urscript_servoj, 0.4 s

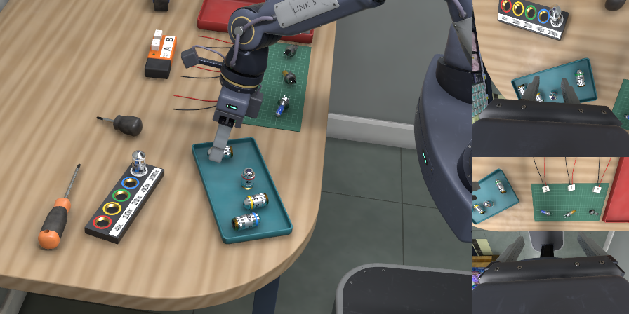R joints -29 22 -3 96 -18 71 33, 423 -88 226, 0 0 -100, 0 -100 0, 110. L joints -22 44 -13 90 -33 47 30, 552 152 87, 19 19 -96, -7 -98 -20, 44. Torso joints 534. Camera 519 1147 944, 0 -75 -66, -100 -6 7
servoj([-0.5064, 0.3922, -0.0566, 1.6768, -0.3088, 1.2454, 0.5778]) # right
rq_move(0) # right
servoj([-0.3892, 0.7679, -0.2210, 1.5683, -0.5822, 0.8241, 0.5161]) # left
rq_move(153) # left
set_torso([0.534])

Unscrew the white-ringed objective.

servoj([-0.2103, 0.8029, -0.0138, 1.4335, -0.6633, 0.8829, -0.2291]) # left
